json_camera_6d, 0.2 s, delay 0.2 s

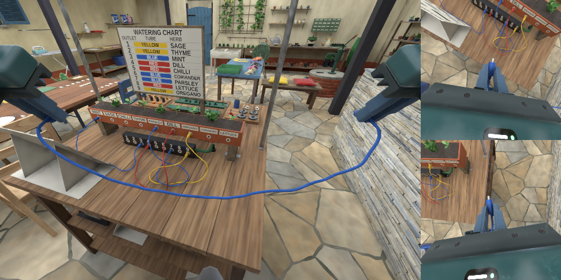R 292 -47 301, 0 42 91, 100 0 0, 13. L -288 -47 300, -1 42 91, 100 0 1, 13. Base. Head 0 35. Camera 578, 0 -82 -58
{"right": {"position": [0.292, -0.047, 0.301], "rotation": [0.003, -0.907, 0.422, 1.000, 0.001, -0.005], "gripper": 0.013}, "left": {"position": [-0.288, -0.047, 0.300], "rotation": [-0.001, -0.908, 0.419, 1.000, 0.003, 0.010], "gripper": 0.013}, "base": [0.000, 0.000, 0.000], "head": [-0.002, 0.618]}

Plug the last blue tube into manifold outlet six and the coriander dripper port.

{"right": {"position": [0.293, -0.047, 0.301], "rotation": [0.003, -0.907, 0.422, 1.000, 0.001, -0.005], "gripper": 0.000}, "left": {"position": [-0.288, -0.047, 0.299], "rotation": [-0.001, -0.908, 0.419, 1.000, 0.003, 0.009], "gripper": 0.000}, "base": [0.026, 0.059, -0.044], "head": [-0.003, 0.617]}
